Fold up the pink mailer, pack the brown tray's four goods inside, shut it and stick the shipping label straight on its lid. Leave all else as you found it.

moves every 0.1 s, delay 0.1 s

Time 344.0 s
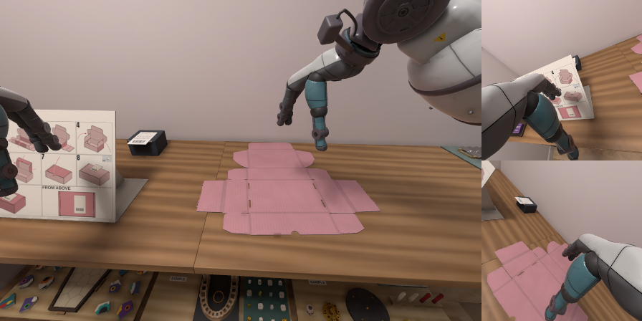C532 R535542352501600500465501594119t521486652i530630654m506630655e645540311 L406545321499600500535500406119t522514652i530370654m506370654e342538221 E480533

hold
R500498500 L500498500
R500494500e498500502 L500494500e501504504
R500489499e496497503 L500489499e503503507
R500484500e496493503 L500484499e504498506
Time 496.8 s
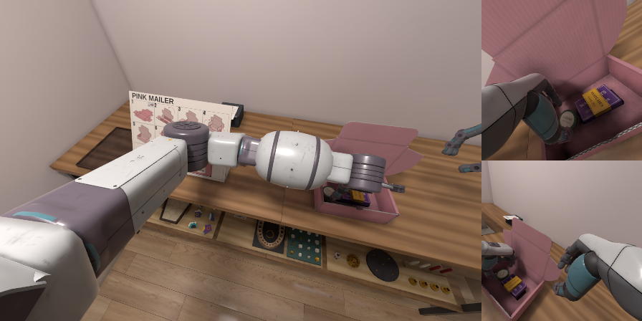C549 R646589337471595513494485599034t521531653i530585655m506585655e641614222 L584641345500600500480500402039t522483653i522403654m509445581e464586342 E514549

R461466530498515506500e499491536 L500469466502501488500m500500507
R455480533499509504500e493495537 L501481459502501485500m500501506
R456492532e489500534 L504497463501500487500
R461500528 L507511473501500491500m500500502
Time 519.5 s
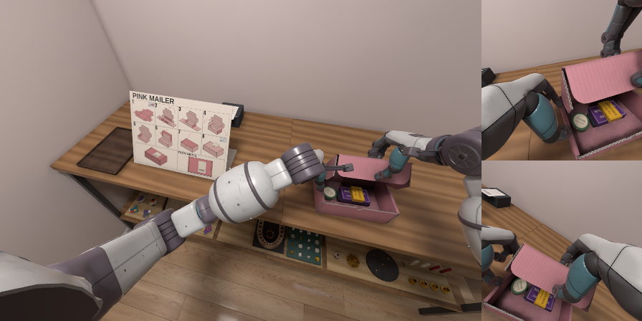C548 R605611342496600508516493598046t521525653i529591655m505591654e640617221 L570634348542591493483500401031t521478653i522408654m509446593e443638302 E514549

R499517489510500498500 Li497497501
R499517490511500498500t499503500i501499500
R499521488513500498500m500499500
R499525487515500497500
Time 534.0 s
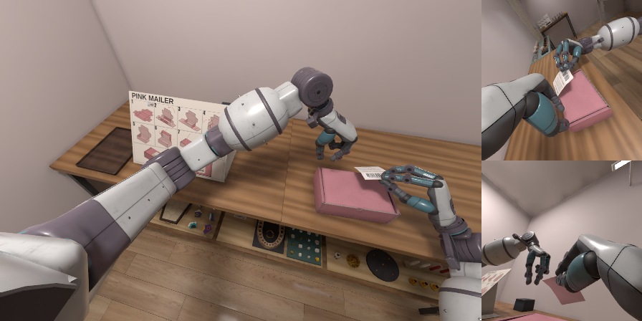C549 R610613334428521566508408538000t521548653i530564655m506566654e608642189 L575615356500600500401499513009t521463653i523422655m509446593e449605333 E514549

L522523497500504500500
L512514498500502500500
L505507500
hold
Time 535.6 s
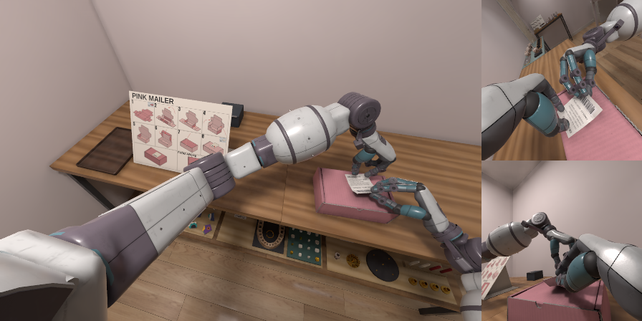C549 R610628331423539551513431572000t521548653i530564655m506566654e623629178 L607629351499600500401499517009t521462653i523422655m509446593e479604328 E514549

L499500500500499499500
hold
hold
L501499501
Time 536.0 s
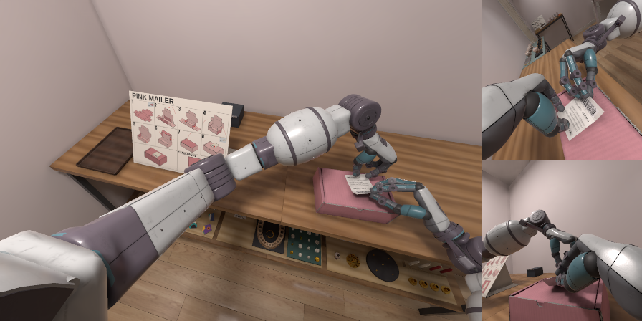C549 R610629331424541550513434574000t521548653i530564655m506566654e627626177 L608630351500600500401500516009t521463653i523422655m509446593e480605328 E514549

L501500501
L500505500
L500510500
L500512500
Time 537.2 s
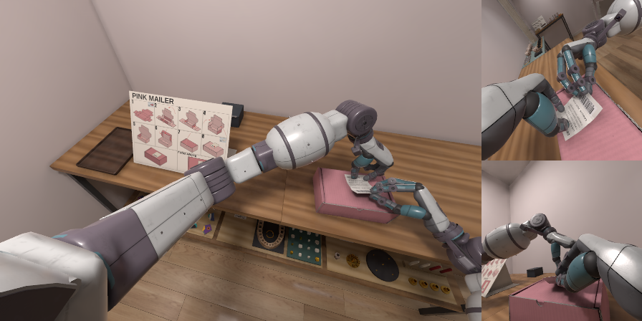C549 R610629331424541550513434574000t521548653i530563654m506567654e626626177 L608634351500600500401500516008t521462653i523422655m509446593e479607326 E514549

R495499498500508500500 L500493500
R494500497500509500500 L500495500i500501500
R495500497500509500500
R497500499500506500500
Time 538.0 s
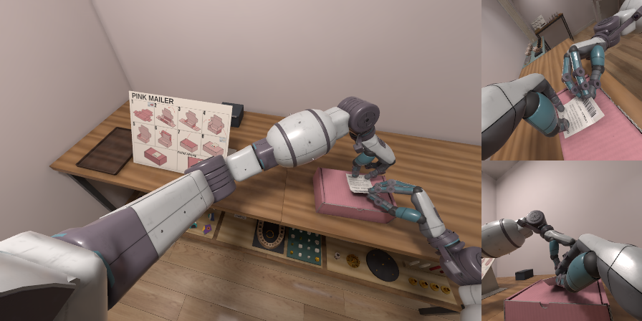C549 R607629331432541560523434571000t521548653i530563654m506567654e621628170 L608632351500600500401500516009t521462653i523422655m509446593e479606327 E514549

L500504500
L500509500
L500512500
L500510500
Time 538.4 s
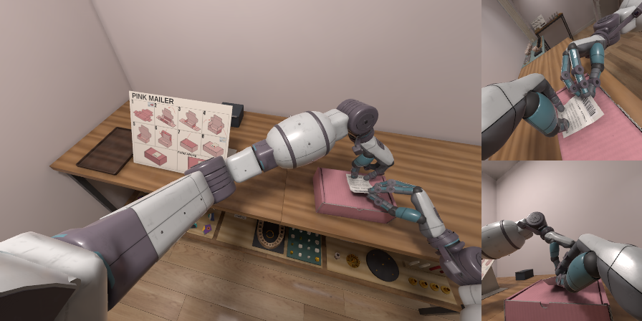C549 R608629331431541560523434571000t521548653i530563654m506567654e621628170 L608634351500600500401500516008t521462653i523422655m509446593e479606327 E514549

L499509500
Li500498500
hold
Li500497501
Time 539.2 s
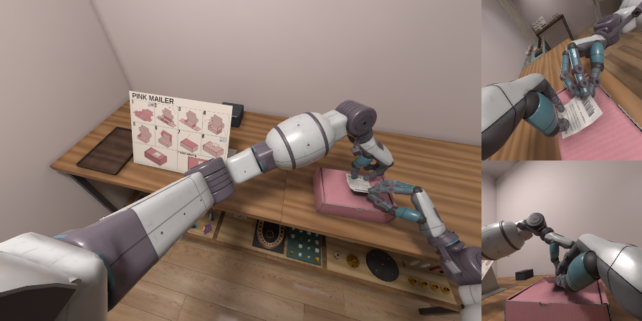C549 R608629331431541560523434571000t521548653i530564655m506567654e621628171 L608634352501600500401501516008t521462653i524423655m509446593e479607326 E514549

R500497502t500499500i500501500m500501500e505496500 Li499496501
R500496502t500499500i500501500m500501500e504497501
R500497502t501496500i500503500m500503500e503498501
R500498501t501492500i500509500m500507500
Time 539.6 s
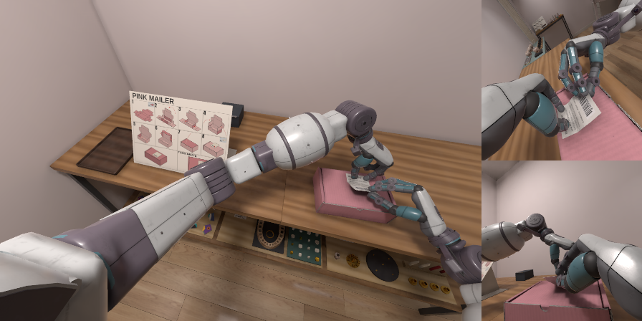C549 R608627332431541560523434571000t520546653i530565655m506569654e623627171 L608634351501600500401501516008t521462653i523423655m509446593e479607326 E514549

R501498500t502487500i500514500m500510500 Li499495501
R501499498t503487500i500511500
R501499497t504490500
R501499495t505494500
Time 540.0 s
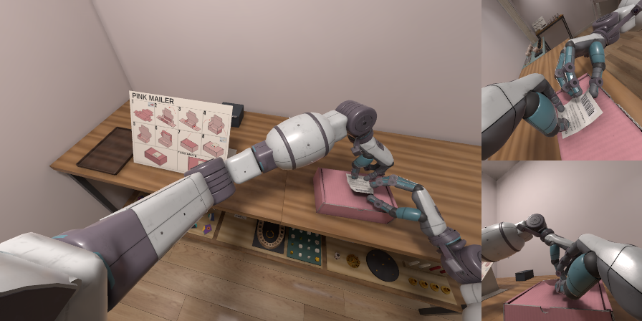C549 R607627331431541560523434571025t519534653i530578655m506579654e623626171 L608634351501600500401501516008t522462653i523422655m509446593e479607326 E514549

R501499495t503499500
R500500497t499505500
R500500498t499506501 Lt498502500
hold
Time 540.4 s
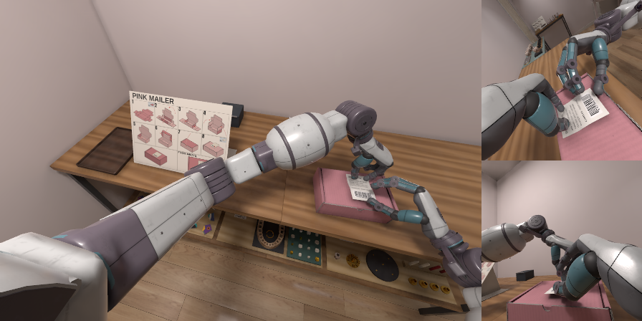C548 R607627330431541560523434571026t522533653i530579655m506579654e623626169 L608634351501600500401501516007t522461653i523422655m509446593e480607326 E514549

Rt500503500 Li499495501
hold
hold
hold
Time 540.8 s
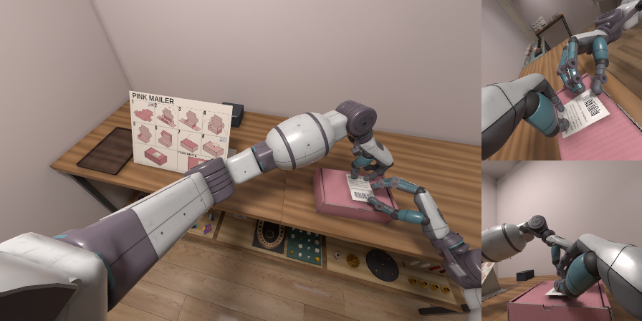C548 R607627329431541560523434571022t522537653i530579655m506579654e622626169 L608634351501600500401501516008t521462653i523422655m509446593e479607326 E514549

hold
R502502502
hold
Lt499502501
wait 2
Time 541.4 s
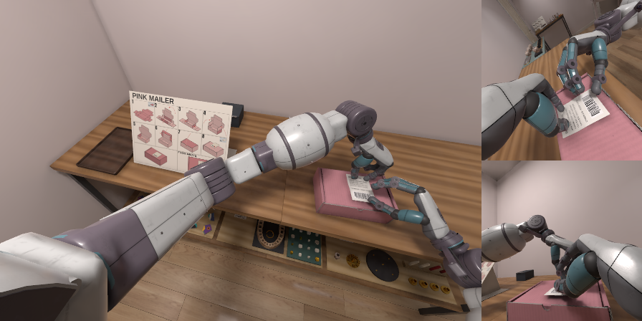C549 R607627330431541560523434571022t522537653i530579655m506579654e622626169 L608634351501600500401501516008t521462653i523422655m509446593e479607326 E514549

R500501497
R499500492
R498499485
R499497478 L500507501
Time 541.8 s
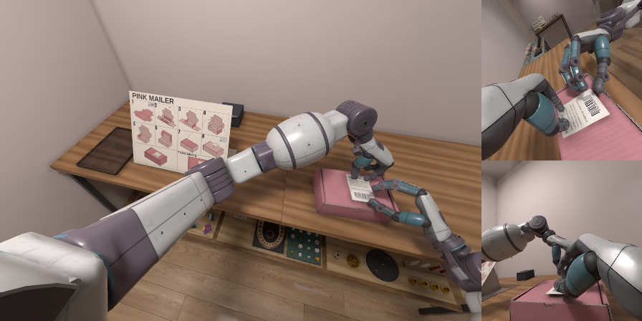C549 R607627327432541560523434571022t522537653i530579655m506579654e622626167 L608634351500600500401500516008t521462653i523422655m509446593e480607326 E514549

R509492470e496489473 L499502498
R522487466e499484471 L498496494
R534485469e501484478 L498495484
R542486474e503487486 L497496476t500499500i500501500
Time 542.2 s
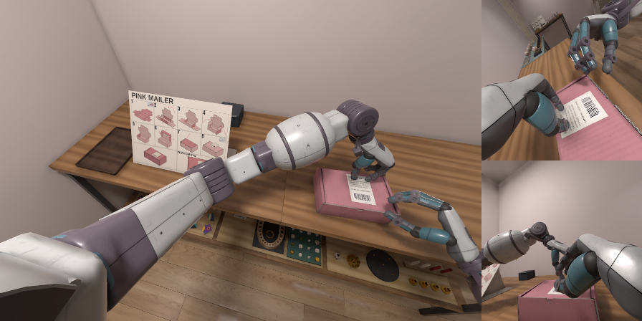C549 R612622314432541560523434571022t522537653i530579655m506579654e619621155 L607632349500600500401500516012t521464654i523418656m509446593e479607326 E514549

R545488476 L496504479t501499499i501503499
R542491478e496501497 L498509488i501504499
R526494487e494506501 L500509496
R510499496 L500509499
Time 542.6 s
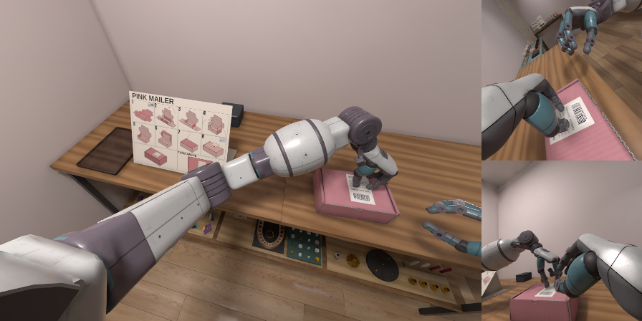C549 R630617304432541560523434571022t522537653i530579655m506579654e620618151 L606634342500600500401500516009t521462653i524421655m509446593e476611325 E514549

hold
L499506500
L499500498t500495499i500505499m500500498
L498495493t501490498i501510498m500501496
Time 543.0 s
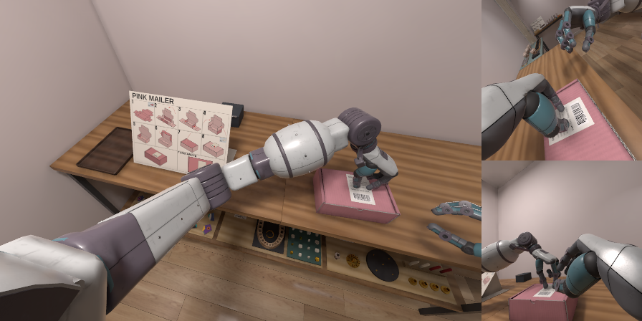C549 R631617304431541560523434571022t522537653i530579655m506579654e619619152 L607634342501600500401501516008t521462653i523422655m509446593e477611324 E514549

L497493484t501488497i502512497
L496495476t499504501i499495501m500500502
L496503480t499509502
L498508489
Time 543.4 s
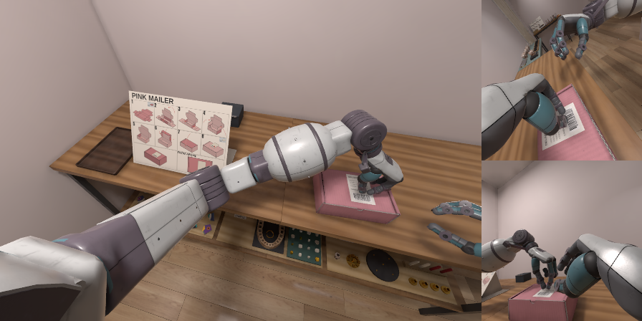C549 R631617304431541560523434571022t522537653i530579655m506579654e619619151 L605632334500600500401500516000t522456652i524427654m509446591e475612323 E514549

L499510496
L500509499
L500506500
L498503500
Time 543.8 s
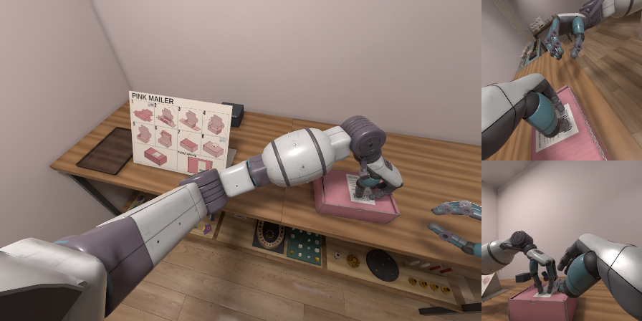C549 R631617304431541560523434571022t522537653i530579655m506579654e619619152 L605634332500600500401500516008t521462653i524423654m509446593e474614322 E514549

L490489500500497500500
L479473500500494498500
L465470499501490495500
L453479497501486493500
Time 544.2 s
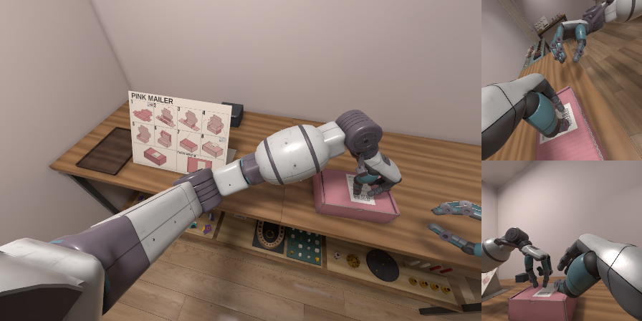C549 R631617304431541560523434571022t522537653i530579655m506579654e618619151 L599627332503600501401503510009t521462653i523421655m509446593e470615323 E514549

L447487496500485492500
L447487496500485492500
L449488496501484492500
L450488496501484493500
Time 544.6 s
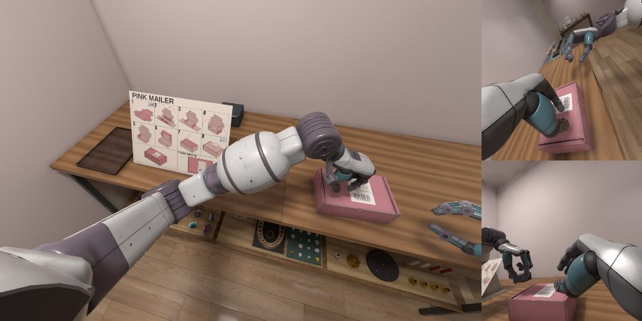C549 R631617304431541560523434571022t522537653i530579655m506579654e619619151 L577620331515599504402515488009t521462653i523422655m509446593e448623318 E514549

R500500500 L454489496500486494500
L460490497500488494500
L471494499500492496500
L483497499500495498500
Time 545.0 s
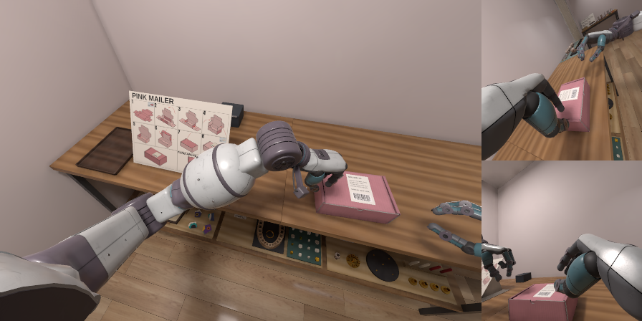C549 R631617304431541560523434571022t522537653i530579655m506579654e619619151 L559615329524597508408525469009t521462653i523422655m509446593e428629310 E514549

L493499500
hold
hold
hold
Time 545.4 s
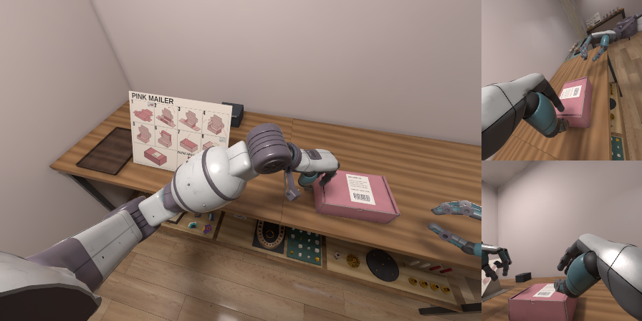C549 R631617304431541560523434571022t522537653i530579655m506579654e619619151 L556615329525597509410526466009t521462653i523422655m509446593e423630307 E514549

hold
hold
hold
R499500499
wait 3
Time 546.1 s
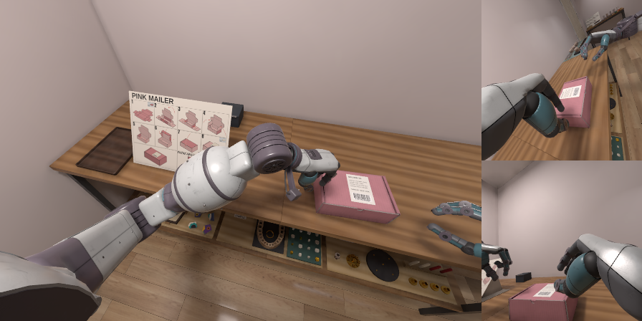C549 R631617304431541560523434571022t522537653i530579655m506579654e619619151 L556615329524597509409526466009t521462653i523422655m509446593e423630307 E514549

hold
hold
hold
hold
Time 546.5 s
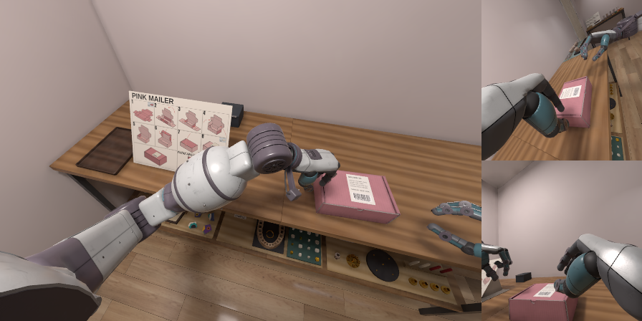C549 R631617304431541560523434571022t522537653i530579655m506579654e619619151 L556615329524597509409526466009t521462653i523422655m509446593e423630307 E514549

hold
hold
hold
hold
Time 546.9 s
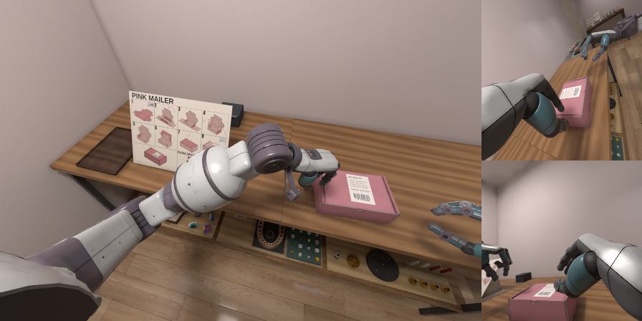C549 R631617304431541560523434571022t522537653i530579655m506579654e619619151 L556615329524597509409526466009t521462653i523422655m509446593e423630307 E514549

done
